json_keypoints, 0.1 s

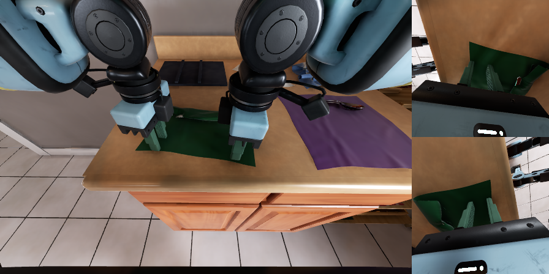R 417 -66 918, 0 0 -100, -98 18 0, 29. L 444 111 914, 0 3 -100, 98 -20 0, 29. Base. Head 0 49. Camera 235 0 1159, 66 0 -75, 0 -100 0
{"right": {"points": [417.0, -66.9, 1038.4, 440.8, -70.9, 918.3, 392.7, -61.9, 918.5]}, "left": {"points": [443.6, 107.6, 1033.6, 467.8, 106.7, 913.6, 419.9, 116.2, 913.8]}, "base": [0.0, 0.0, 0.000], "head": [0.001, 0.848]}

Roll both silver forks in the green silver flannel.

{"right": {"points": [417.0, -66.9, 1036.4, 440.8, -70.9, 916.4, 392.7, -61.9, 916.5]}, "left": {"points": [443.5, 107.7, 1031.6, 467.8, 106.7, 911.6, 419.9, 116.3, 911.8]}, "base": [0.1, 0.0, 0.000], "head": [0.003, 0.848]}
